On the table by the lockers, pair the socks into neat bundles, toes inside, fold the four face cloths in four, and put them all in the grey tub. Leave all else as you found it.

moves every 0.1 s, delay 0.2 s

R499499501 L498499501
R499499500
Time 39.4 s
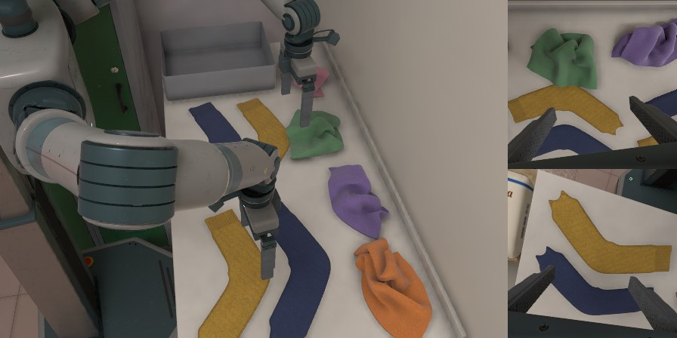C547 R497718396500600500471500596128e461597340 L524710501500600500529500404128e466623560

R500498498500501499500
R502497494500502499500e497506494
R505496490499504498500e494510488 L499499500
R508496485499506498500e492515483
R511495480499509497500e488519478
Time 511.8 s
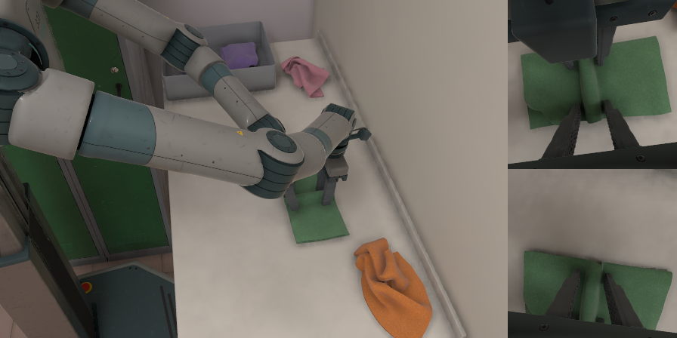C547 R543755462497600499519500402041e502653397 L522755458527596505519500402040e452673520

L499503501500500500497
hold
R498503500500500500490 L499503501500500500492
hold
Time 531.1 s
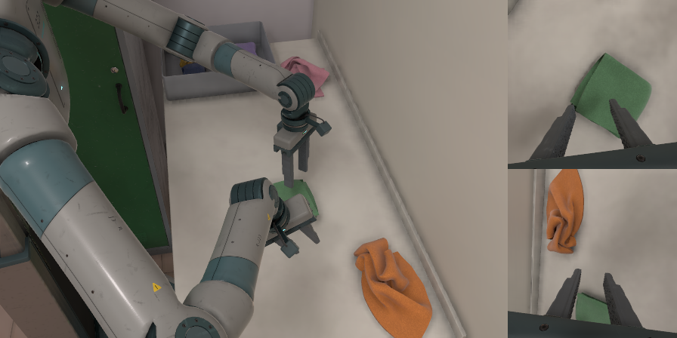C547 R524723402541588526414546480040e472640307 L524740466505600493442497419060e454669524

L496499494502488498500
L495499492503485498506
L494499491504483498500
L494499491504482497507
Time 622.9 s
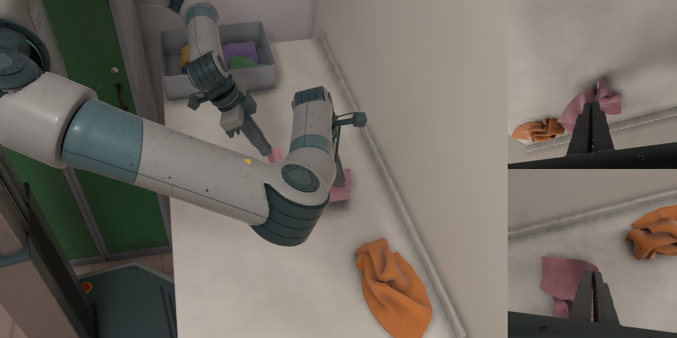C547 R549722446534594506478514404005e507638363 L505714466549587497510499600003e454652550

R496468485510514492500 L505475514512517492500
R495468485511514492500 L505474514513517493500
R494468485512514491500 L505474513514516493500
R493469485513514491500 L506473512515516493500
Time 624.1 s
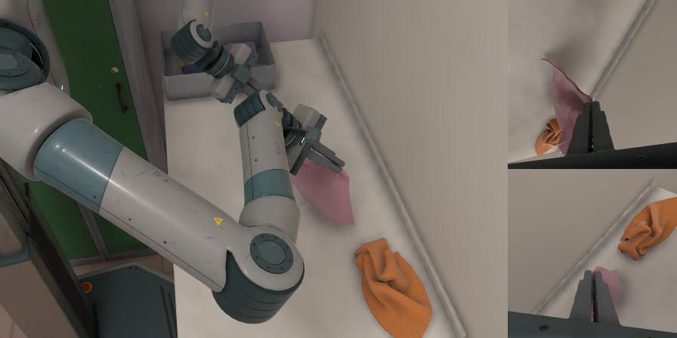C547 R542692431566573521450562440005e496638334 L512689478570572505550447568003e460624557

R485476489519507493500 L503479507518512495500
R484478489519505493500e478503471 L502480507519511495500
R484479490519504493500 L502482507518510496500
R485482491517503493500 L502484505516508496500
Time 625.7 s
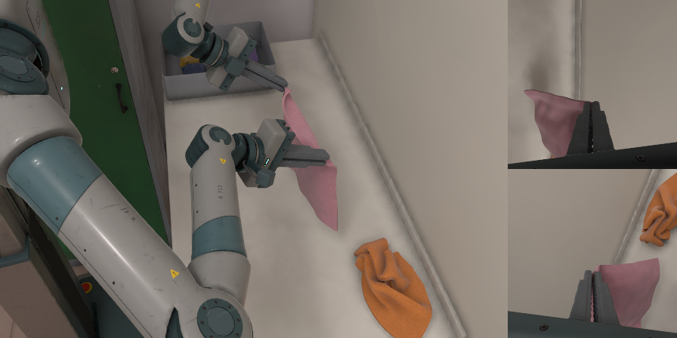C547 R532677424580547538458588480005e479642314 L515677482579559513555421526003e466606552

hold
hold
hold
hold
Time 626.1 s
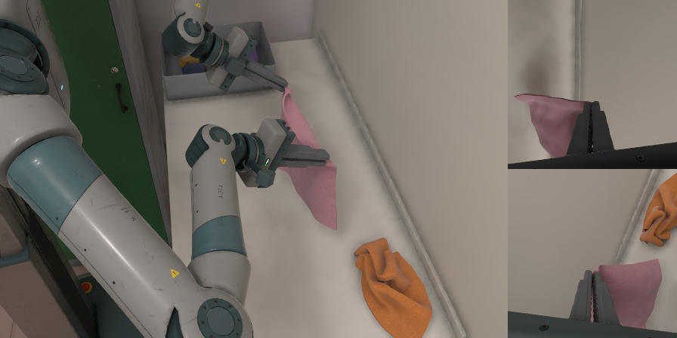C547 R532677424580547537458588480005e479642314 L515677482579559513555421526003e466606552

hold
hold
hold
hold
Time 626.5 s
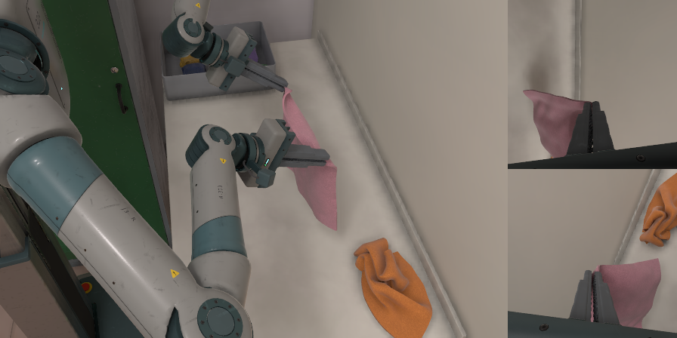C547 R532677424580547537458588480005e479642314 L515677482579559513555421526003e466606552

hold
hold
hold
hold
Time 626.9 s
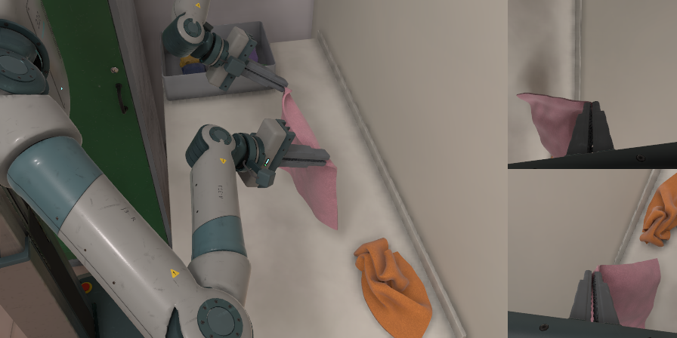C547 R532677424580547537458588480005e479642314 L515677482579559513555421526003e466606552

hold
hold
hold
hold
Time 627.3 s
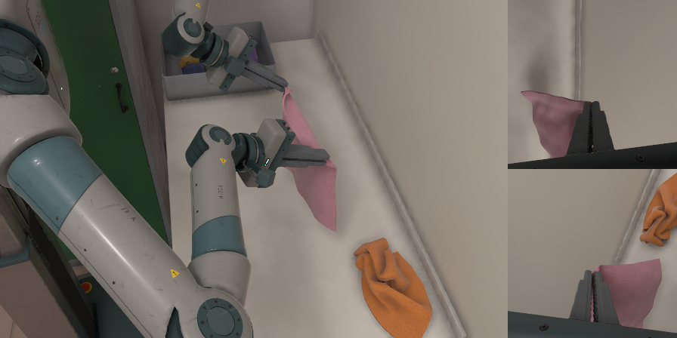C547 R532677424580547537458588480005e479642314 L515677482579559513555421526003e466606552

hold
hold
hold
hold
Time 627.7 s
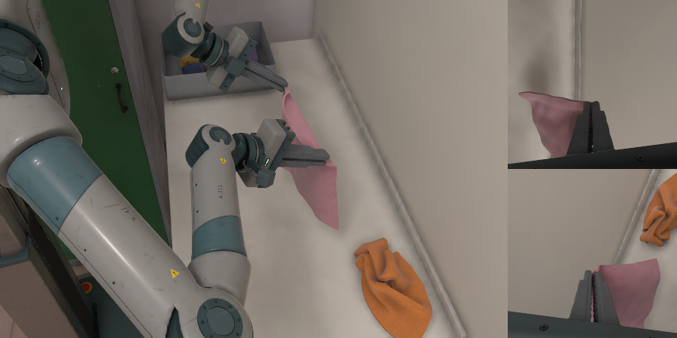C547 R532677424580547537458588480005e479642314 L515677482579559513555421526003e466606552

hold
hold
hold
R495501499501500498500 L495501500500500499500
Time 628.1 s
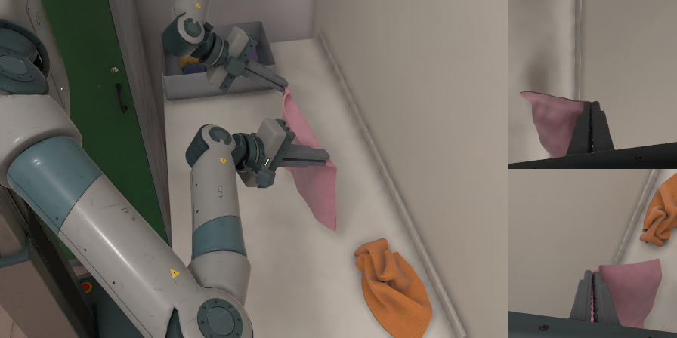C547 R532677424580547537458588480005e479642314 L515677482579559513555421526003e466606552

R490503498502500496500 L490503499
R483507497503500494500 L483507497500500498500
R478509496504501492500 L479509496501500498500
R477510495505501491500 L477509496501500497500
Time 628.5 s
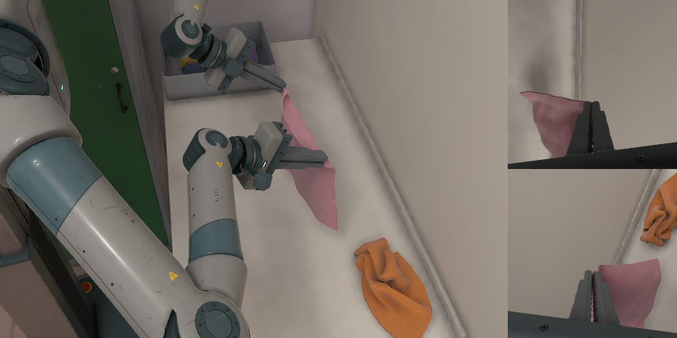C547 R531678423581545538460590481005e478643313 L514677482580559513554420527003e466607552

R478509496505500491500 L479509497
R481507497504500493500 L482508498
R486505498503500494500 L487505499
R491502499 L492503500
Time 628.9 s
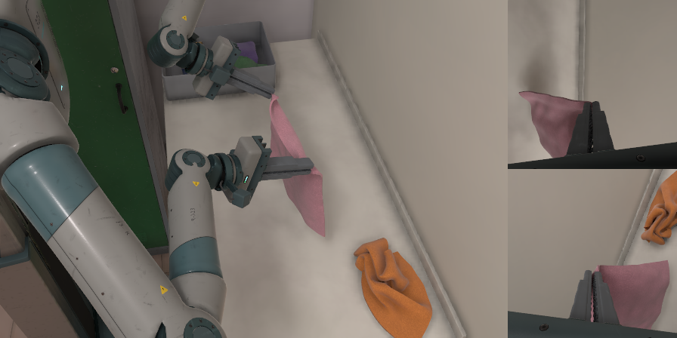C547 R524682422585535540468594485005e472649311 L507681481581557513552419526003e467612550

L495501500
hold
hold
L498499500500500499500
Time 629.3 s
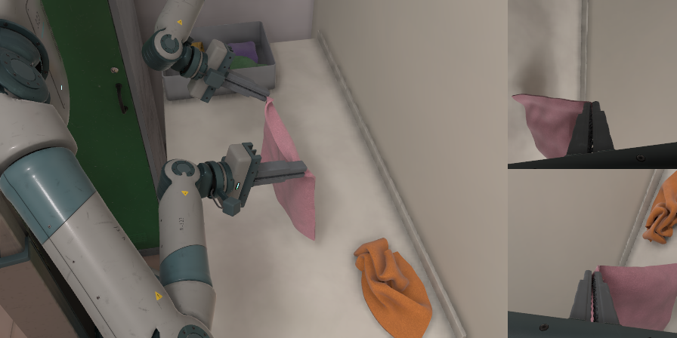C547 R521683421586531540472595487005e468652310 L504682480581557513552419526003e467614548

hold
hold
hold
hold
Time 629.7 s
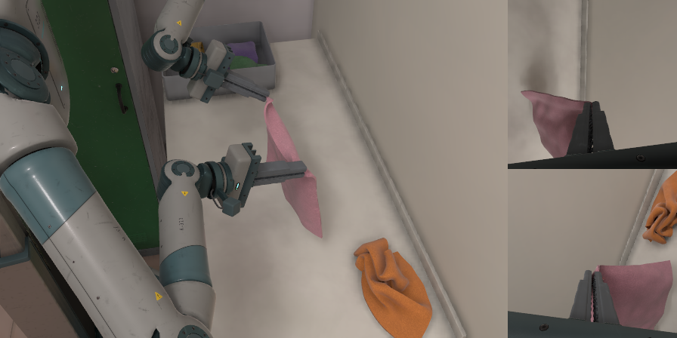C547 R521683421586531540472595487005e468652310 L504682480582556513552419526003e467614548

hold
R499499502
hold
hold
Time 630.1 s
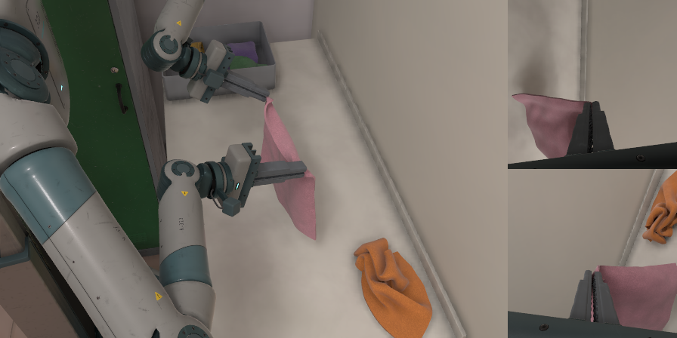C547 R521683421586531540472595487005e468652310 L504682480582556513552419526003e467614548

hold
hold
hold
hold
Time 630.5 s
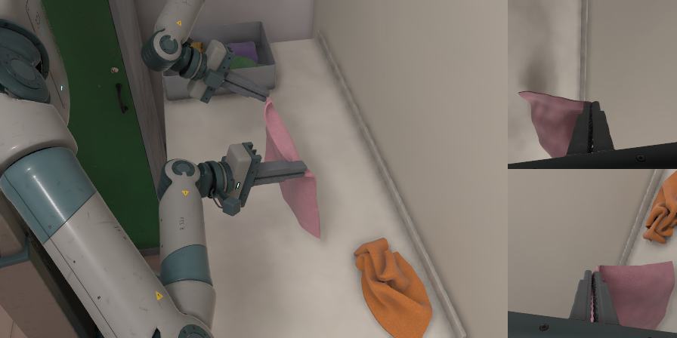C547 R522683422586531540472595487005e469652311 L504682480582556513552419526003e467614548

hold
hold
hold
hold
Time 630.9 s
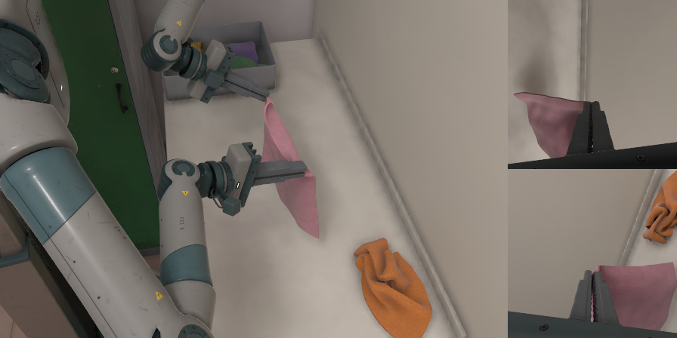C547 R522683422586531540472595487005e469652311 L504682480582556513552419526003e467614548

hold
hold
hold
hold
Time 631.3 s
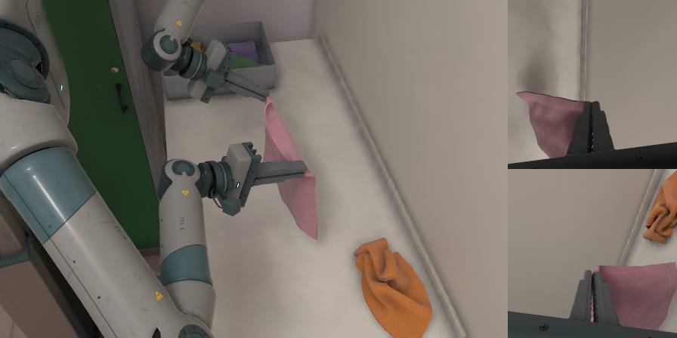C547 R522683422586531540472595487005e469652311 L504682480582556513552419526003e467614548

hold
hold
hold
hold
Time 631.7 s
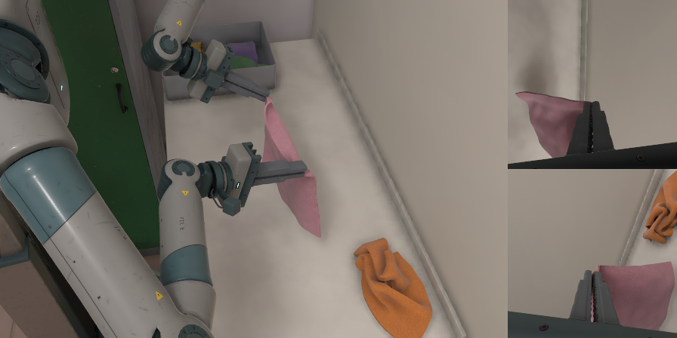C547 R522683422586531540472595487005e469652311 L504682480582556513552419526003e467614548

hold
hold
hold
R501516501499500501500 L502516502e497514502
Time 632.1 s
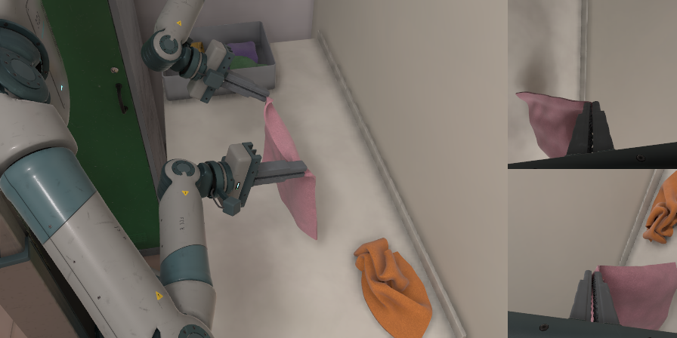C547 R522683422586531540472595487005e469652311 L504682480582556513552419526003e467614548

R505532503498500502500 L507532504
R518542507497500506500e508506511 L519542508
R531542512496500508500e516502517 L531543512
R539541514495500510500 L538542514
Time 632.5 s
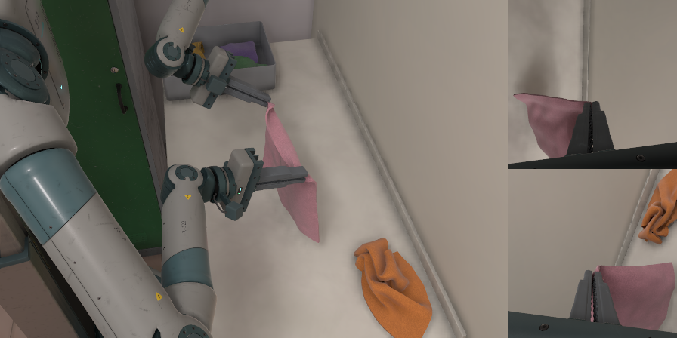C547 R523689422586533540471595486005e468654311 L506688481582556514552419526003e467618548

R539542514494500511500 L538543515500501500500
R537542513494500511500 L536543514
R535542512494500511500 L535543514
R534543512495500511500 L534544513
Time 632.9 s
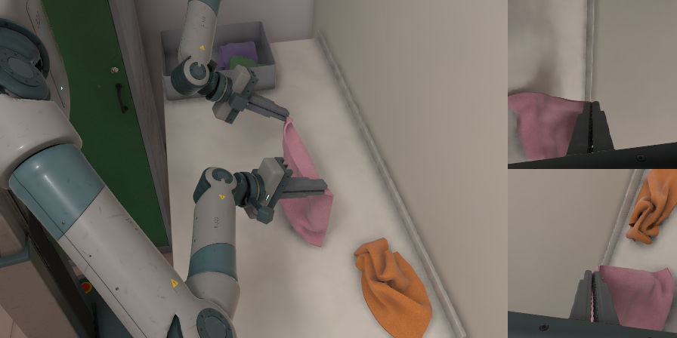C547 R536704426582544538460590481005e474655317 L519703484582556514551418526003e465624550

R533545512495500511500 L534545513499501502500
R534545512494500512500e523500531 L534546513499501506500
R534545512494500512500e525498534 L534545513498501510500
R534544512494500513500e526497537 L534545512497500513500
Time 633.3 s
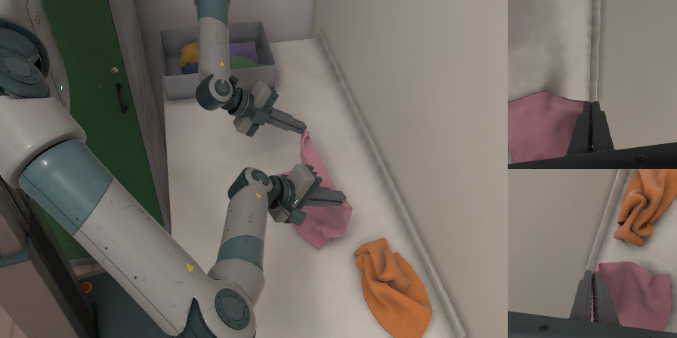C547 R548719429575556535450583476005e480656325 L530718488581557513553419526003e464630548

R531542512494500513500 L531542512497500514500
R522529508495500509500 L522529508497500511500
R511514504497500505500 L510515504
R502504501 L502504502
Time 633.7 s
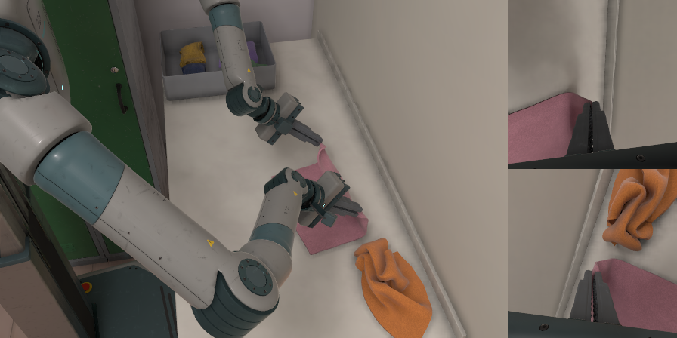C547 R560735433566569531438572471005e489656338 L543734492571569512564429528003e466634543

hold
hold
hold
hold
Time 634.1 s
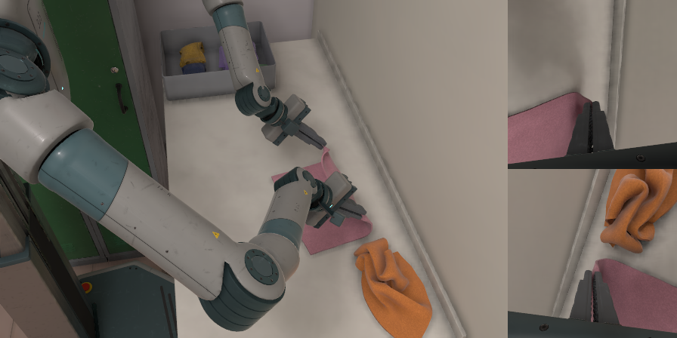C547 R561736433564570530436571470005e490656339 L544735492570571511566430528003e466633543

R494496498500502499500 L493497498500498500500
R487493495501504498500 L485494494500496500500
R477492491502505496500 L476492490500495499500
R471493489502506495500 L469493487501495498500
